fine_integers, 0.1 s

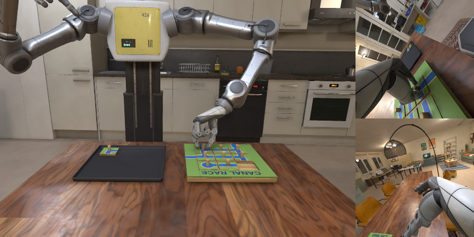R 594 -149 493, 22 75 -62, 98 -18 13, 104, tips 9 -10 133, 25 112 135, 7 113 135, -11 113 131. L 531 273 42, 38 -9 -92, 4 100 -7, 8, tips 16 -33 134, 17 -68 135, 7 -47 72, -11 -45 65. Camera 1333 140 351, -97 5 -25, 5 100 1
59356,-14907,49301,-18538,-16395,-10102,10370,876,-994,13308,2490,11223,13493,653,11267,13535,-1139,11306,13135,53142,27326,4239,411,27472,-1141,807,1572,-3326,13396,1651,-6824,13505,707,-4682,7186,-1054,-4470,6534

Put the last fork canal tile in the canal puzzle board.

59356,-14894,49307,-18531,-16399,-10110,10370,876,-993,13308,2491,11222,13493,654,11266,13535,-1140,11305,13136,53122,27104,5502,770,27484,-1219,1260,1522,-2877,13398,1663,-6998,13510,707,-4530,7621,-1054,-4375,6969
